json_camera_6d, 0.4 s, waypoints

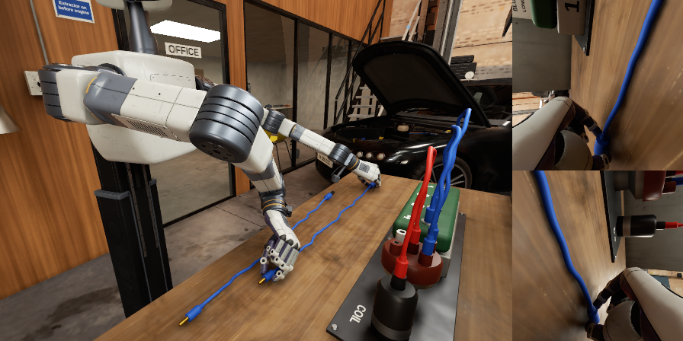R 32 235 551, -48 84 -27, 71 19 -67, 7, tips 15 31 124, 15 63 125, 6 43 73, -10 40 65, -21 39 59. L 507 63 1054, 50 51 70, -73 -19 65, 11, tips 15 -29 124, 16 -66 125, 6 -44 74, -10 -40 66, -21 -39 59. Base. Camera 1202, -3 -95 -30
{"right": {"position": [0.032, 0.235, 0.551], "rotation": [0.513, 0.512, 0.689, 0.714, 0.191, -0.674], "gripper": 0.007, "thumb": [0.015, 0.031, 0.124], "index": [0.015, 0.063, 0.125], "middle": [0.006, 0.043, 0.073], "ring": [-0.010, 0.040, 0.065], "little": [-0.021, 0.039, 0.059]}, "left": {"position": [0.507, 0.063, 1.054], "rotation": [-0.462, 0.842, -0.278, -0.733, -0.185, 0.655], "gripper": 0.011, "thumb": [0.015, -0.029, 0.124], "index": [0.016, -0.066, 0.125], "middle": [0.006, -0.044, 0.074], "ring": [-0.010, -0.040, 0.066], "little": [-0.021, -0.039, 0.059]}, "base": [0.000, 0.000, 0.000]}

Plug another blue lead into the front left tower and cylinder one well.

{"right": {"position": [0.032, 0.236, 0.551], "rotation": [0.513, 0.511, 0.690, 0.714, 0.192, -0.673], "gripper": 0.000, "thumb": [0.018, 0.058, 0.114], "index": [0.020, 0.038, 0.114], "middle": [0.007, 0.043, 0.068], "ring": [-0.010, 0.040, 0.060], "little": [-0.021, 0.039, 0.055]}, "left": {"position": [0.508, 0.063, 1.054], "rotation": [-0.462, 0.842, -0.278, -0.733, -0.186, 0.655], "gripper": 0.012, "thumb": [0.014, -0.027, 0.125], "index": [0.016, -0.062, 0.126], "middle": [0.006, -0.043, 0.075], "ring": [-0.010, -0.040, 0.067], "little": [-0.021, -0.038, 0.059]}, "base": [0.000, 0.000, 0.000]}
